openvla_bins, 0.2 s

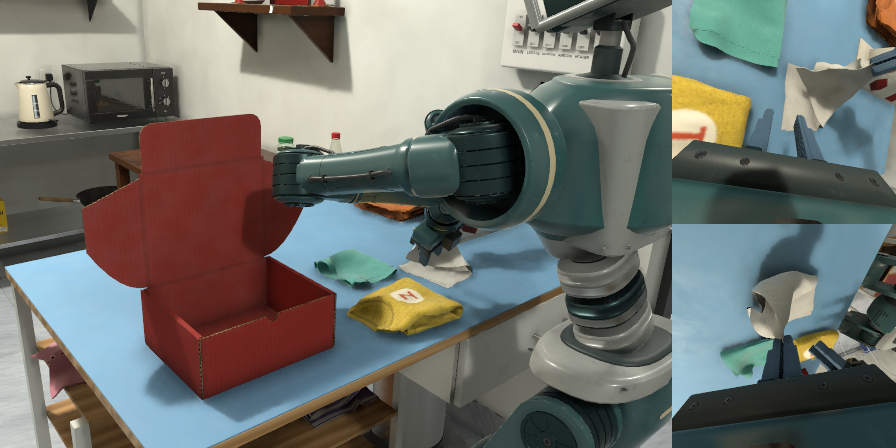R 219 -29 1427, -11 98 -18, 77 -3 -63, 2. L 197 64 1294, -5 58 82, 73 -53 42, 30. Base. Camera 570, 3 -94 -33

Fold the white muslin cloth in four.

128 128 128 128 128 128 1 128 128 128 128 128 128 70 128 128 128
